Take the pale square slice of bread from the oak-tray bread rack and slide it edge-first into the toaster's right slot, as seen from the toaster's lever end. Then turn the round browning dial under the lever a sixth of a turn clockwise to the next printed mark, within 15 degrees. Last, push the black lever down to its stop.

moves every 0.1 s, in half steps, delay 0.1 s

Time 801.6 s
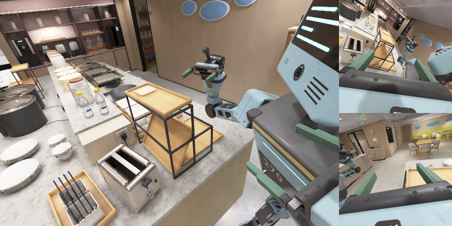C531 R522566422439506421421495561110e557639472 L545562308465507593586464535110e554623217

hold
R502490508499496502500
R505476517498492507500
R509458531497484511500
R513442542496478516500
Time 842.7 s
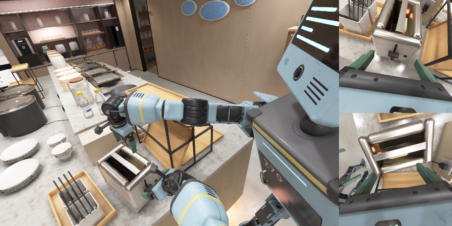C531 R436625387495600503422494563110e515580375 L466655357440564549563500577110e530595263

L498502501
L498504501
hold
hold
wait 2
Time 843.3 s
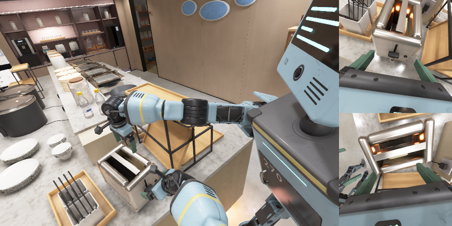C531 R436625387495600503422494563110e515580375 L466655358440564549563500577110e529595264

hold
hold
hold
hold
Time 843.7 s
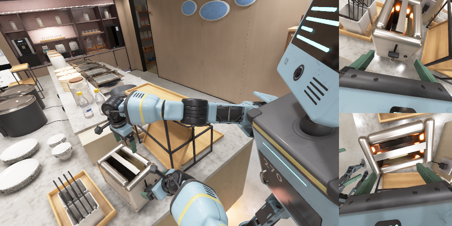C531 R436625387495600503422494563110e515580375 L466655358440564549563500577110e529595264

hold
hold
hold
hold
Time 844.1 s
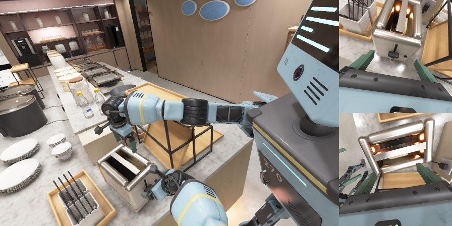C531 R436626387495600503422494563110e515580375 L466655358440564549563500577110e529595264

done
